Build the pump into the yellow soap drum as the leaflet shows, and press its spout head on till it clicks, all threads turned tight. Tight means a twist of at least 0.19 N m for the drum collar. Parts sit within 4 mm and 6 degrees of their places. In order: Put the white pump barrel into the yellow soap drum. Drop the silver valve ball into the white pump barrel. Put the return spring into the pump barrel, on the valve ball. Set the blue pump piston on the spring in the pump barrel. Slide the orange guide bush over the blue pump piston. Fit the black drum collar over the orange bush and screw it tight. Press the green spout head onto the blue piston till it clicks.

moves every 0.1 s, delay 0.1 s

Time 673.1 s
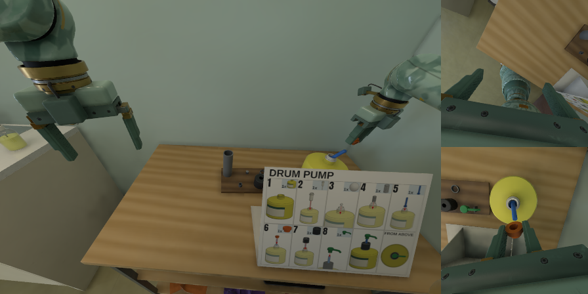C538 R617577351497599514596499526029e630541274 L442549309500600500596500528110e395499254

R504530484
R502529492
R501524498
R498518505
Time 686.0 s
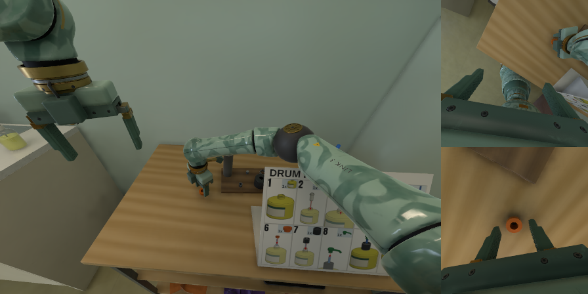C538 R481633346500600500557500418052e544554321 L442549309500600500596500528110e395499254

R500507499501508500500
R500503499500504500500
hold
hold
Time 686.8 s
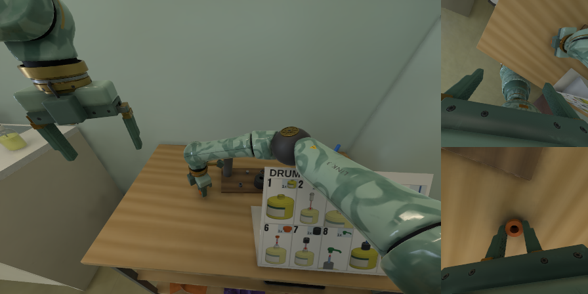C538 R481635346501600500550500413029e543555320 L442549309500600500596500528110e395499254

hold
R500499500500500500492
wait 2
R501486500
R502473500500499500500
R511469501500497500500e516477504
R522470502500494500500
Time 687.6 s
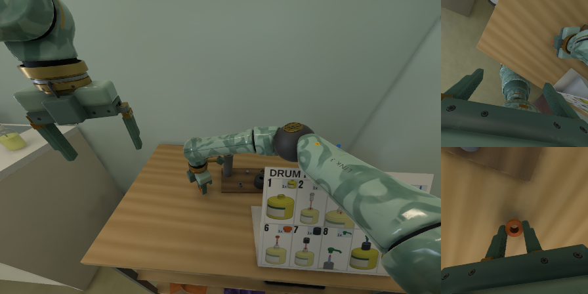C538 R482627346500600501551500414029e547549322 L442549309500600500596500528110e395499254

R535471504499491500500
R545473505499489500500
R549474506499488500500
R550475506499489499500
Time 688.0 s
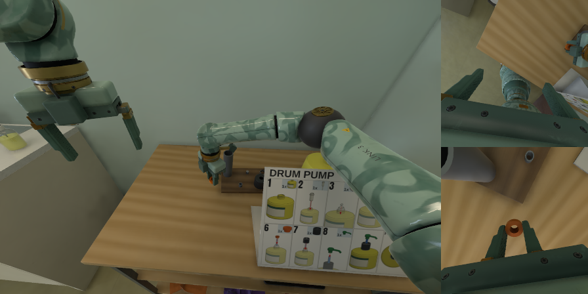C538 R498615348499600501563501422029e566541322 L442549309500600500596500528110e395499254

R550477507499489499500
R551477507499488500500
R552478507500488500500e544488486
R552479506500489499500e541491484
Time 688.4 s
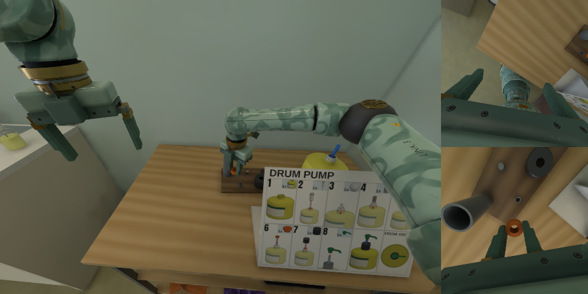C538 R520605351499600501575501434029e585537317 L442549309500600500596500528110e395499254

R552478506499489499500e539494482
R551479507499488499500
R552479507499488499500
R552479507499489500500
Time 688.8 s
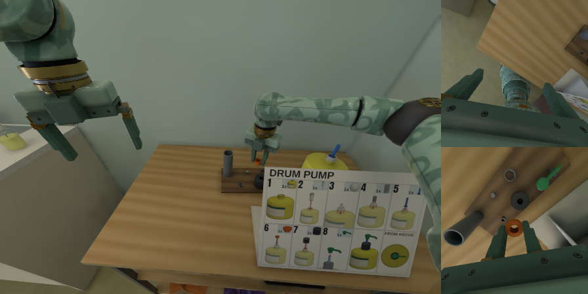C538 R542596354500600501586500448029e601535309 L442549309500600500596500528110e395499254

R552480506500489500500
R552481506500489499500
R551481507500489499500
R551480507499488500500
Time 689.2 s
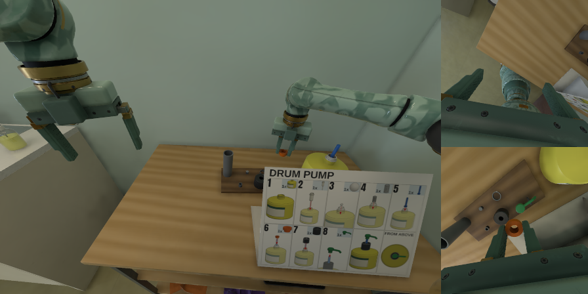C538 R565587356500600501593500464029e612535300 L442549309500600500596500528110e395499254

R552481507499488500500
R552481507500489500500
R551482507500489499500
R552482507500489499500
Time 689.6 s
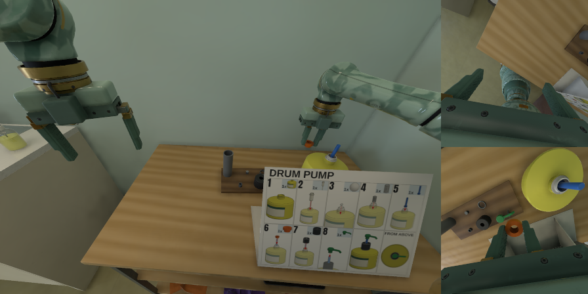C538 R587579359499600500598501480029e618536294 L442549309500600500596500528110e395499254

R551483507500489499500e506495494
R548485507500490499500
R539489505500492500500
R527495503500494500500
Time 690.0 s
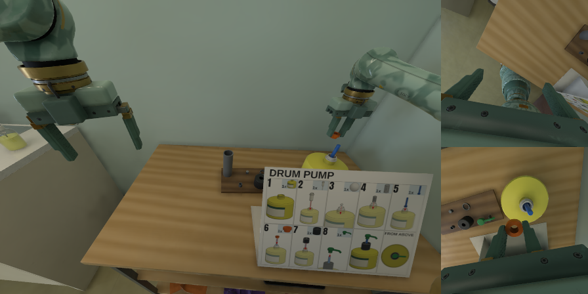C538 R609572362499600500600501496029e619534293 L442549309500600500596500528110e395499254

R514498502
hold
hold
hold
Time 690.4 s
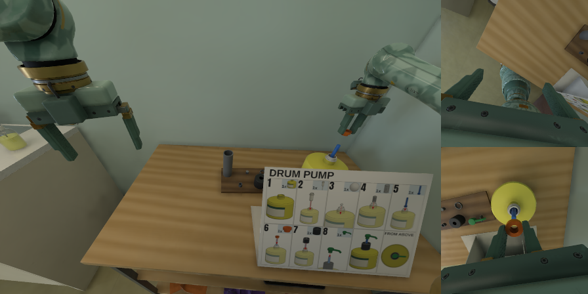C538 R614572363500600500600500500029e619534293 L442549309500600500596500528110e395499254

hold
hold
R499511497
R498522495
R499524496
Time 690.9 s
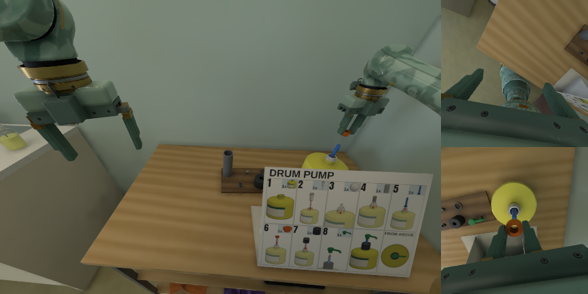C538 R614575362500600500600500500029e620536291 L442549309500600500596500528110e395499254

R499520498
R499517499
R500516499
R500518499
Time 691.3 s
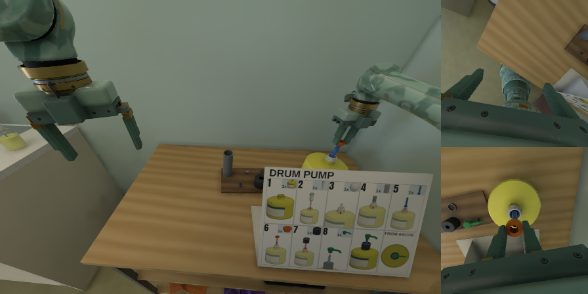C538 R613584362500600500600500500029e621539290 L442549309500600500596500528110e395499254

R500521499
R500522499
R500521499
R500517500
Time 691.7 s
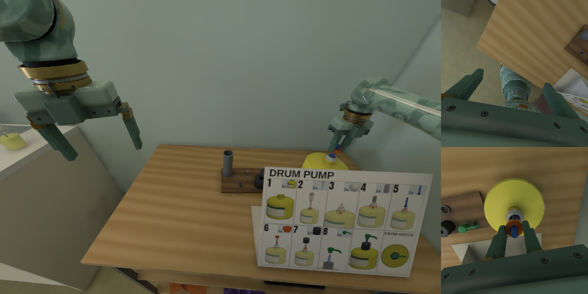C538 R613593361500600500600500500029e622541290 L442549309500600500596500528110e395499254

R500513500
R500507499
hold
hold
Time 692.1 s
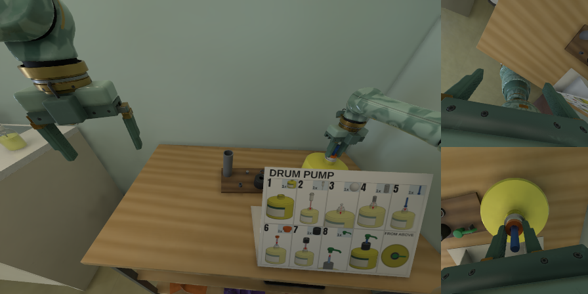C538 R613598362500600501600500500029e622542290 L442549309500600500596500528110e395499254

R500500500500500500515
hold
hold
R500499499
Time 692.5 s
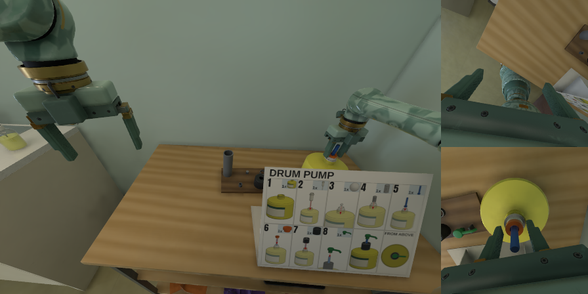C538 R613598361500600501600500500044e622542290 L442549309500600500596500528110e395499254

hold
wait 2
Re500495500
hold
Re500490500
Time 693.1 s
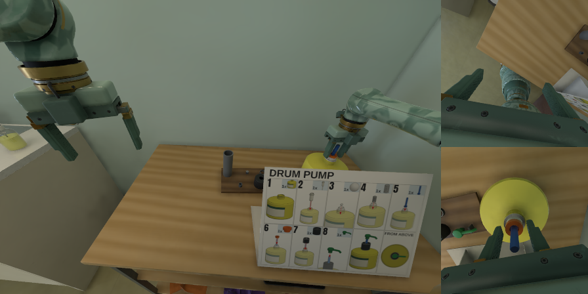C538 R613598362500600501600500500044e622541290 L442549309500600500596500528110e395499254

hold
Re499489501 Le500500500
R501499499e499487502
Re497487502
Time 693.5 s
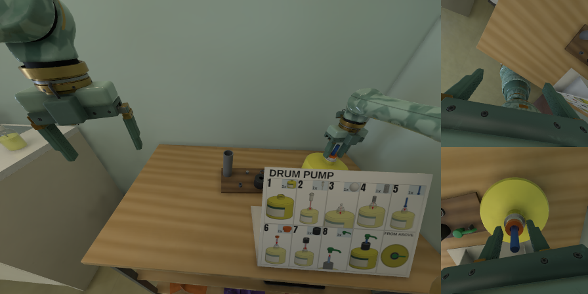C538 R613599362500600501600500500044e621537290 L442549309500600500596500528110e395499254

Re497488501 Le500500499
Re496485502
Re496485501
R501499499
